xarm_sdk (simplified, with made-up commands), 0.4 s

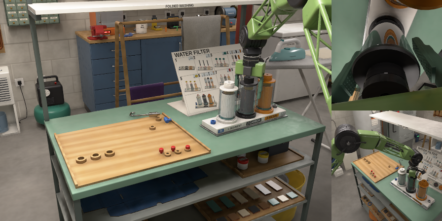R 953 -163 125, 0 0 -100, -71 -70 0, 85. Base. Camera -224 540 592, 89 -26 -38, -28 -96 0
arm.set_servo_cartesian([953.2, -163.3, 124.9, -179.9, -0.1, -45.4])
arm.set_gripper_position(697)
base.move(0.0, 0.0, 0.0)

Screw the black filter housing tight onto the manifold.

arm.set_servo_cartesian([953.1, -163.2, 124.9, -180.3, -0.1, -6.7])
base.move(0.0, -0.1, 0.0)
